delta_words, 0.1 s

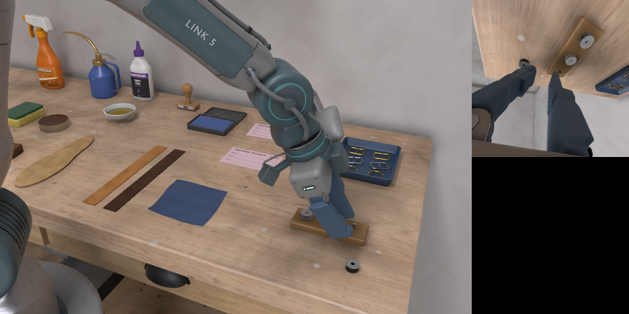R 169 427 572, 46 88 10, 23 -23 95, 27. Camera 493, 0 49 87, 100 1 0

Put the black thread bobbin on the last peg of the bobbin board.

R right 16 down 8 near 36 tipnear 1
